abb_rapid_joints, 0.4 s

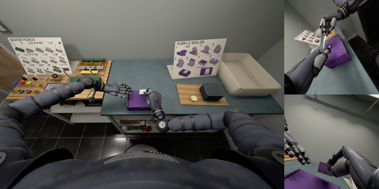R joints 42 36 -102 114 -65 -77 120, 465 -25 1032, 79 36 -50, 54 -2 84, 0, tips 15 38 123, 23 49 125, 6 51 124, -10 43 56, -22 42 51. L joints 49 55 -72 97 -75 43 121, 477 164 962, 4 -17 -98, -19 97 -17, 28, tips 56 -104 74, 27 -140 101, 4 -153 102, -18 -145 97, -40 -122 85. Torso joints 849. Base. Head 0 57. Camera 120 0 1547, 54 0 -84, 0 -100 0
T_ROB_R: MoveAbsJ [41.7,35.7,-102.1,114.0,-64.6,-77.2,119.5], vmax, fine, tool0;
T_ROB_R: g_MoveTo 0.0;
T_ROB_R: Set_thumb [14.6,38.3,123.5];
T_ROB_R: Set_index [22.9,49.4,125.3];
T_ROB_R: Set_middle [6.0,50.9,123.6];
T_ROB_R: Set_ring [-9.9,43.4,55.6];
T_ROB_R: Set_little [-21.8,42.2,50.9];
T_ROB_L: MoveAbsJ [48.8,55.0,-72.5,96.9,-74.7,43.2,120.6], vmax, fine, tool0;
T_ROB_L: g_MoveTo 27.6;
T_ROB_L: Set_thumb [56.1,-103.8,74.3];
T_ROB_L: Set_index [26.7,-139.8,101.5];
T_ROB_L: Set_middle [4.5,-153.0,102.3];
T_ROB_L: Set_ring [-17.7,-144.7,97.4];
T_ROB_L: Set_little [-40.1,-122.4,84.9];
Set_torso [849.4];
Set_base [0.0,0.0,0.0];
Set_head [-0.1,57.1];

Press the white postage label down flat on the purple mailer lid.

T_ROB_R: MoveAbsJ [35.8,33.1,-103.2,106.2,-74.1,-81.3,128.0], vmax, fine, tool0;
T_ROB_R: Set_thumb [16.1,44.6,121.7];
T_ROB_R: Set_index [23.5,50.4,124.7];
T_ROB_R: Set_middle [5.4,48.6,122.8];
T_ROB_R: Set_ring [-10.0,43.7,55.4];
T_ROB_R: Set_little [-21.4,42.2,50.9];
T_ROB_L: MoveAbsJ [48.8,54.9,-72.5,96.8,-74.6,43.3,120.6], vmax, fine, tool0;
T_ROB_L: g_MoveTo 27.8;
T_ROB_L: Set_thumb [55.5,-103.9,74.4];
T_ROB_L: Set_index [26.4,-142.8,97.4];
T_ROB_L: Set_middle [4.4,-153.0,102.3];
T_ROB_L: Set_ring [-17.9,-144.1,97.9];
T_ROB_L: Set_little [-39.8,-122.1,85.6];
Set_base [0.1,0.0,0.0];
